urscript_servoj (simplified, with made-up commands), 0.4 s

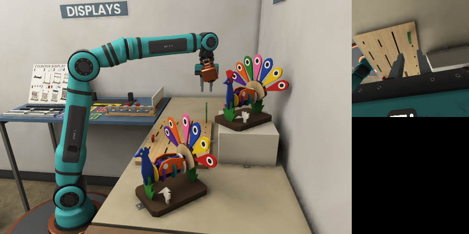R joints -4 10 78 0 92 116, 757 46 1053, -1 0 -100, 92 -38 0, 31. Camera 332 -1068 1351, 22 91 -35, 97 -24 -4
servoj([-0.0665, 0.1764, 1.3627, -0.0023, 1.6048, 2.0291])
rq_move(184)

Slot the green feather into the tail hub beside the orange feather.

servoj([-0.0886, 0.1825, 1.5302, -0.0020, 1.4248, 2.0729])
